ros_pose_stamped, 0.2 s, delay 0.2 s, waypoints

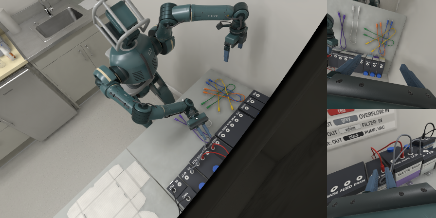R 603 -41 128, 92 -29 -25, -30 -95 -1, 20. L 478 322 372, 0 0 -100, 0 100 0, 110. Base. Camera 842 -365 1039, -50 27 -82, 69 70 -19
right_pose: {position: {x: 0.6034, y: -0.0406, z: 0.1282}, orientation: {x: 0.780, y: -0.122, z: 0.607, w: 0.091}}
right_gripper: {position: 0.0196}
left_pose: {position: {x: 0.4785, y: 0.3224, z: 0.3722}, orientation: {x: 0.001, y: 1.000, z: 0.000, w: 0.000}}
left_gripper: {position: 0.1100}
base: {forward: 0.0000, left: 0.0000, turn_left: 0.000}

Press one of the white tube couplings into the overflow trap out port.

right_pose: {position: {x: 0.4985, y: -0.0027, z: 0.1646}, orientation: {x: 0.892, y: -0.117, z: 0.425, w: 0.103}}
right_gripper: {position: 0.0253}
left_pose: {position: {x: 0.4782, y: 0.3225, z: 0.3722}, orientation: {x: 0.001, y: 1.000, z: 0.000, w: 0.001}}
base: {forward: -0.0003, left: 0.0001, turn_left: 0.000}
